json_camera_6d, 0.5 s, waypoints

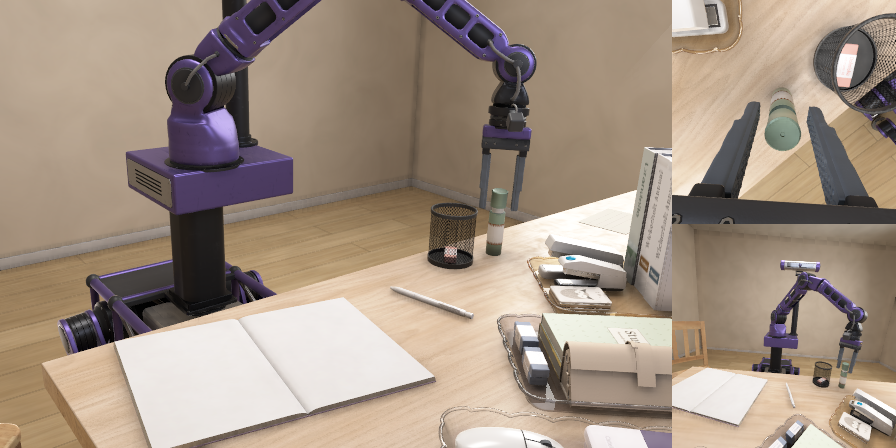R 294 -38 1189, -5 97 24, -98 -9 17, 44. Camera 1193, 2 -95 -32
{"arm": {"position": [0.294, -0.038, 1.189], "rotation": [-0.192, 0.222, -0.956, -0.980, -0.092, 0.175], "gripper": 0.044}}

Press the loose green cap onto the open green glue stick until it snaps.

{"arm": {"position": [0.295, -0.050, 1.190], "rotation": [0.083, 0.323, -0.943, -0.996, 0.012, -0.084], "gripper": 0.044}}
